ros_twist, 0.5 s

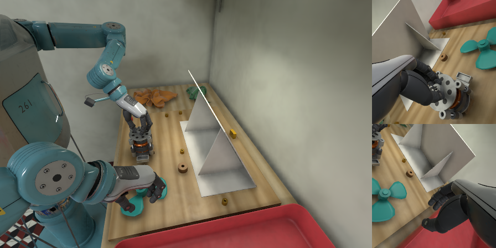R 429 -308 167, 1 0 -100, 92 39 1, 31, tips 15 24 125, 24 70 125, 7 70 126. L 417 0 131, 0 2 -100, -90 43 0, 15, tips 15 -31 125, 24 -60 125, 5 -63 126. Base. Camera 482 -544 547, 16 79 -60, 98 -20 1

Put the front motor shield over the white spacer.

right_twist: {linear: {x: 0.000, y: 0.000, z: 0.000}, angular: {x: 0.00, y: 0.00, z: 0.00}}
right_gripper: {position: 0.032}
right_thumb: {thumb_x: 0.000, thumb_y: 0.000, thumb_z: 0.000}
right_index: {index_x: 0.000, index_y: 0.000, index_z: 0.000}
right_middle: {middle_x: 0.000, middle_y: 0.000, middle_z: 0.000}
left_twist: {linear: {x: 0.001, y: -0.001, z: -0.033}, angular: {x: 0.00, y: 0.00, z: 0.00}}
left_gripper: {position: 0.000}
left_thumb: {thumb_x: 0.000, thumb_y: 0.000, thumb_z: 0.000}
left_index: {index_x: 0.000, index_y: 0.000, index_z: 0.000}
left_middle: {middle_x: 0.000, middle_y: 0.000, middle_z: 0.000}
cmd_vel: {linear: {x: 0.000, y: 0.000}, angular: {z: 0.000}}
